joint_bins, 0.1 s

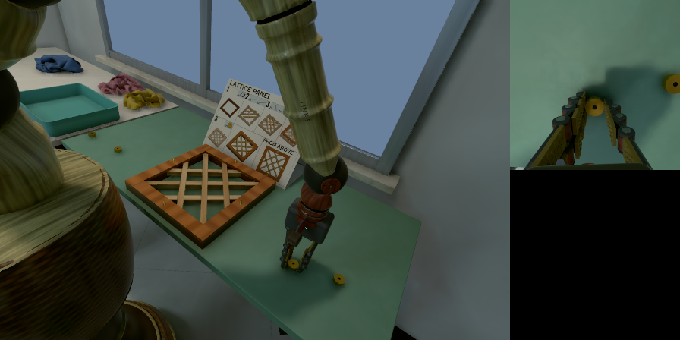R joints 56 38 22 93 0 27 -57, 353 -485 25, 0 0 -100, 0 -100 0, 26. Torso joints 249. Base. Camera -67 -546 567, 73 37 -57, 52 -85 12

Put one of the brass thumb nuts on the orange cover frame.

128 127 128 129 128 129 128 32 128 128 128 128
